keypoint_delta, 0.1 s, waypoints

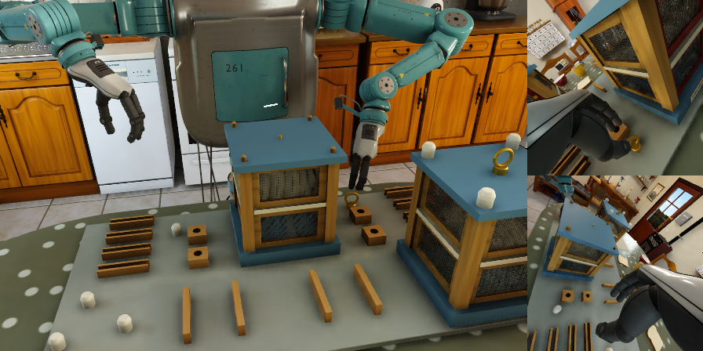R -277 307 753, 0 100 0, 86 0 -50, 50, tips 15 14 124, 21 79 125, 4 79 125. L 203 499 883, -14 99 3, 16 0 99, 28, tips 15 -25 124, 21 -68 125, 4 -68 125. Base. Camera 591, -1 48 88, 100 3 0

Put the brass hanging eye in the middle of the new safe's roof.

R500500500497500502505500498t500499500i500500500m500500500 L500508500499500495501500505t500495500i500505500m500504500 B500500500
